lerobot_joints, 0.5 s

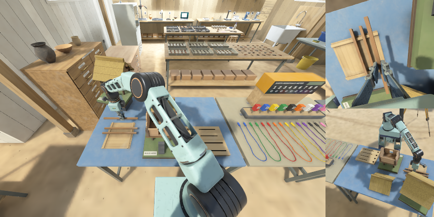R joints -32 61 21 62 -21 59 -37, 511 439 82, 2 1 -100, 100 0 2, 11. Torso joints 408. Base. Head 0 47. Camera 0 136 721, 69 0 -73, 0 -100 0
{"j1.pos": -32.2, "j2.pos": 60.8, "j3.pos": 20.5, "j4.pos": 62.0, "j5.pos": -21.2, "j6.pos": 59.1, "j7.pos": -36.6, "grip.pos": 8, "t1.pos": 408.2, "forward.pos": 0.0, "left.pos": 0.0, "turn_left.pos": 0.0, "pan.pos": 0.0, "tilt.pos": 46.7}

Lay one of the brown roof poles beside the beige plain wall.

{"j1.pos": -24.7, "j2.pos": 45.6, "j3.pos": 24.7, "j4.pos": 73.6, "j5.pos": -19.7, "j6.pos": 64.0, "j7.pos": -38.8, "grip.pos": 0, "t1.pos": 408.7, "forward.pos": 0.0, "left.pos": 0.1, "turn_left.pos": 0.0, "pan.pos": 0.0, "tilt.pos": 46.7}
